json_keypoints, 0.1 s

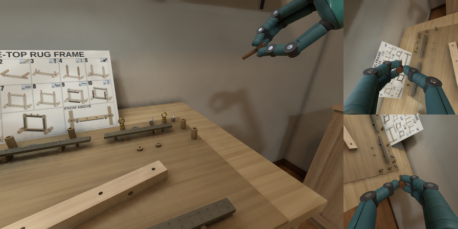R 491 -282 270, 69 45 -56, 69 -19 70, 4, tips 0 -12 145, 12 9 146, -12 11 147. L 487 196 383, 71 -35 -61, -70 -33 -63, 4, tips 0 12 145, 12 -9 146, -12 -10 146. Base. Head -13 22. Camera 198 -21 258, 90 -20 -38, -22 -98 0
{"right": {"points": [407.7, -336.0, 337.7, 482.3, -279.6, 261.6, 499.1, -284.2, 278.6], "thumb": [0.0, -11.7, 145.1], "index": [11.5, 8.8, 146.3], "middle": [-11.5, 10.8, 146.8]}, "left": {"points": [401.7, 238.5, 455.7, 478.6, 192.0, 375.2, 495.7, 199.9, 390.7], "thumb": [0.0, 12.2, 144.8], "index": [11.5, -8.6, 146.0], "middle": [-11.5, -10.1, 146.5]}, "base": [0.0, 0.0, 0.000], "head": [-0.220, 0.390]}

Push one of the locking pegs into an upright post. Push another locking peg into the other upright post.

{"right": {"points": [408.0, -335.4, 337.7, 484.1, -279.4, 263.0, 498.0, -283.2, 276.9], "thumb": [0.0, -1.8, 140.9], "index": [11.5, 2.2, 143.4], "middle": [-11.5, 0.8, 142.8]}, "left": {"points": [402.0, 238.9, 455.5, 480.4, 193.1, 376.5, 494.5, 199.6, 389.2], "thumb": [0.0, 1.8, 140.2], "index": [11.5, -1.8, 143.3], "middle": [-11.5, -1.1, 142.6]}, "base": [-4.1, 17.3, 0.004]}
